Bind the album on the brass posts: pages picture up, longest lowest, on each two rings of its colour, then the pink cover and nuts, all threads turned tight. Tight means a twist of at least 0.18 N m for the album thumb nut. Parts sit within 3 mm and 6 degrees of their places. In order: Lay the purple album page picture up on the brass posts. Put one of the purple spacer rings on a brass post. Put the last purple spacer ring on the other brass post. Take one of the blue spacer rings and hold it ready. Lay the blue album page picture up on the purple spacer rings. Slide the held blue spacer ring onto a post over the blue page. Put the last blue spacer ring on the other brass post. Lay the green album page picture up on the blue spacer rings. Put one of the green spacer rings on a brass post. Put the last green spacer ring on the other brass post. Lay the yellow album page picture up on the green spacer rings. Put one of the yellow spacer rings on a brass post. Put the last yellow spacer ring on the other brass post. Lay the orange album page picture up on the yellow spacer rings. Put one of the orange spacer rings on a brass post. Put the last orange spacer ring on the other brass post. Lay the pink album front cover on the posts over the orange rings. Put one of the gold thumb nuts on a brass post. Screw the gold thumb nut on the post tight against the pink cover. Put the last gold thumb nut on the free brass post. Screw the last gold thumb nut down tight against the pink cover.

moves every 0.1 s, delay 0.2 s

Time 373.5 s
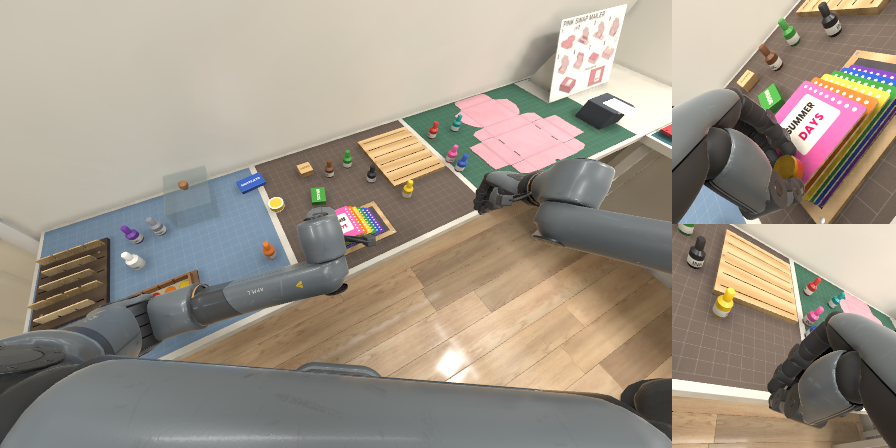C555 R589619346500600500499500600000t516541623i524552625m506550624r487541561e627535247 L494637336500600503512503401020t517470623i525434624m506434624r487460565e415606275 E504556

L500500500500529500500r500500497
L499500500500542500500r500500497e460469504
L499500500500549500500t501489497m500505499r500500497
L499500501499552500500
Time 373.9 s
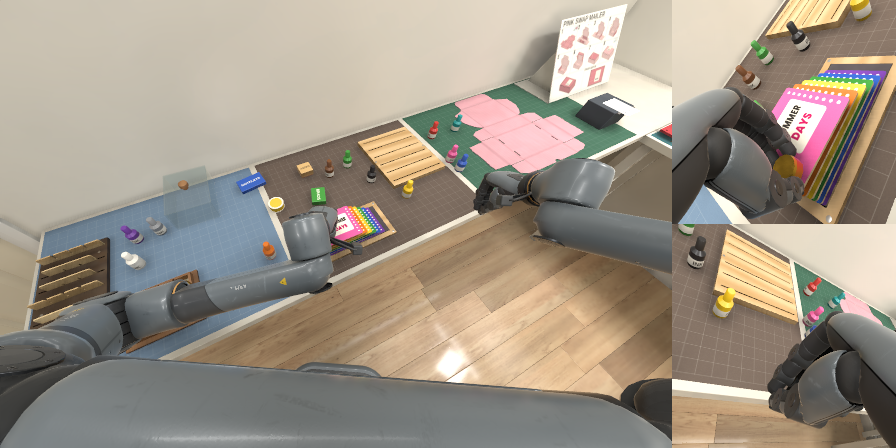C555 R589619346500600500499500600000t516541623i524552625m506550624r487541561e627535247 L494637337500600503481503402018t517470623i525435624m506435624r487460561e408603275 E504556

L499500501499552499500r500499498
L500500501499550499500
L499500501499547499500
R500500500 L499500501499545500500t500489497r500499499
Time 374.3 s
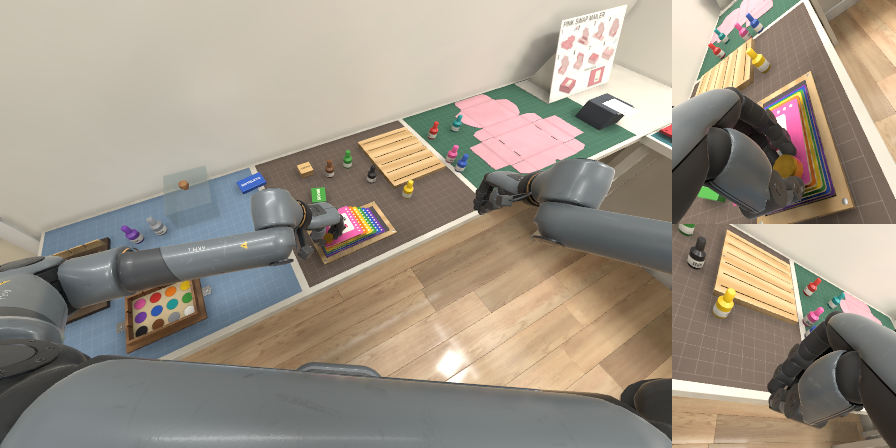C555 R589619346500600500499500600000t516541623i524552625m506550624r487541561e627535247 L494637337502600502418503442018t518470623i525434624m506435624r487459558e393584281 E504556

L500500502499544500500
L500500501499546500500
L501500501499550499500
L502500501499553500500
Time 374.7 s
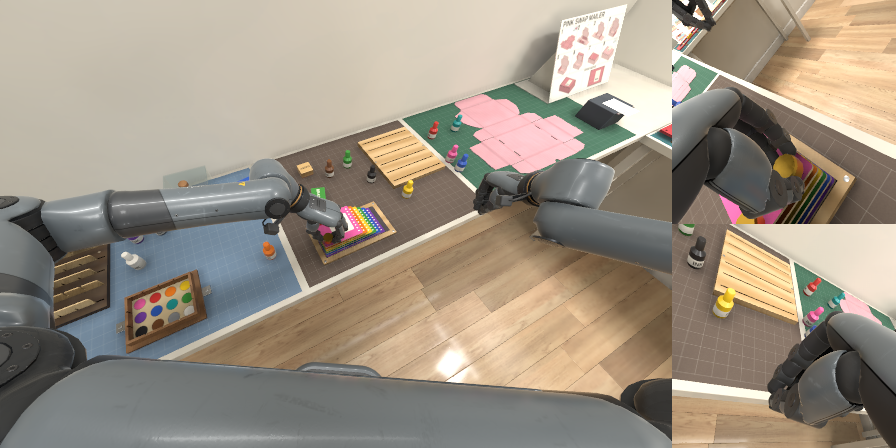C555 R589619346500600500499500600000t516541623i524552625m506550624r487541561e627535247 L494636338503600500400503505018t518470623i525434624m506436624r487458557e394567294 E504556

L502499500499554500500
L502499500499553500500
L502499500499554501500
L502499499499549501500
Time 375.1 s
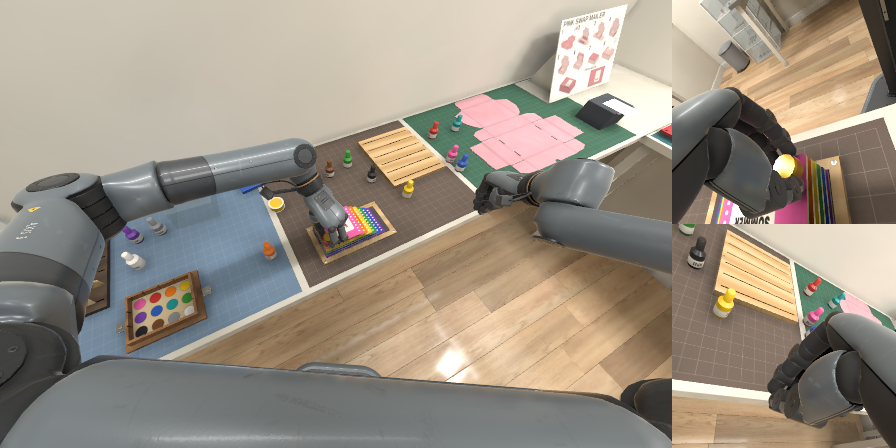C555 R589619346500600500499500600000t516541623i524552625m506550624r487541561e627535247 L494636337503600499425503566018t517470623i525434624m506436624r487458557e409569305 E504556

L502499499499541501500e537494515
L501499499500528501500t500495499i500503500m500503499
L501498499500514501500t499500500i500501500m500501500
Lt500501500i500499500m500499500
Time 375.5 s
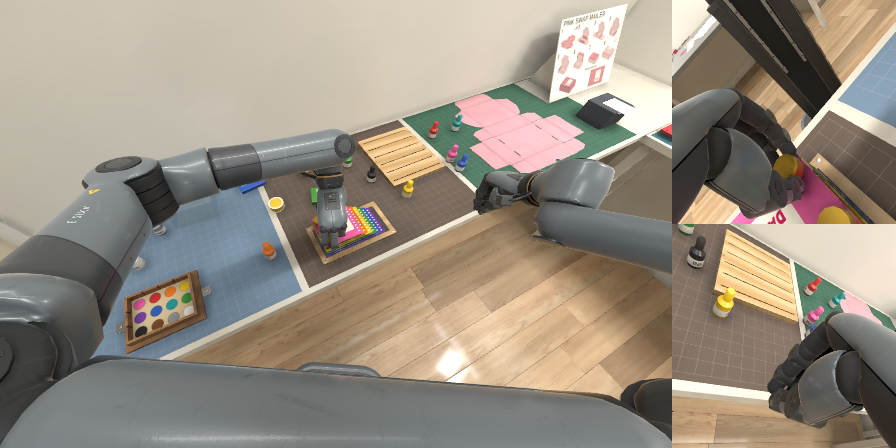C555 R589619346500600500499500600000t516541623i524552625m506550624r487541561e627535247 L495636337501600496490504599018t518470623i525434624m506436624r487458557e426568313 E504556

Lt500501500i500498500m500498500
Lt500501500i500498500m500497500
Lt500502500i500497500m500497500
Lt500503500i500497500m500496500
